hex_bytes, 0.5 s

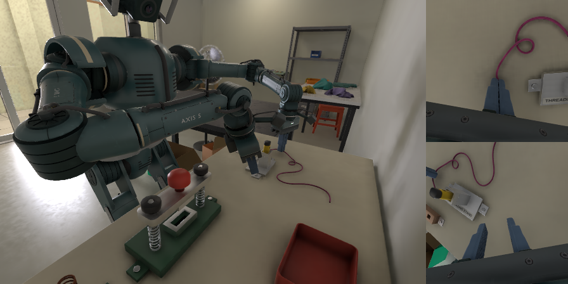R 113 271 490, 34 88 32, 15 28 -95, 36. L 274 329 723, 0 100 -1, -78 0 -63, 0. Base. Camera 356, 1 40 92, 100 -3 0

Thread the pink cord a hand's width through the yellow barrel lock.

800800800800800800ACC7F17EE8817FD809800D61800800800
